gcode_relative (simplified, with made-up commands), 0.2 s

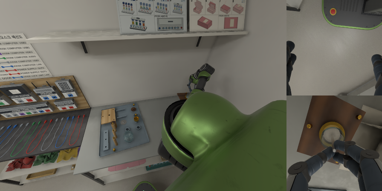R 247 -892 1068, -8 -4 -100, -97 24 7, 0, tips 0 -7 145, 12 8 147, -12 4 145. L 73 219 742, 13 0 -99, -99 0 -13, 126, tips 0 75 145, 12 -74 147, -12 -74 147. Base. Head -47 41. Camera 88 -65 1616, 52 -55 -65, -73 -68 0

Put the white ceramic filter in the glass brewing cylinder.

T1 G91 G1 X0.0 Y0.2 Z-4.7
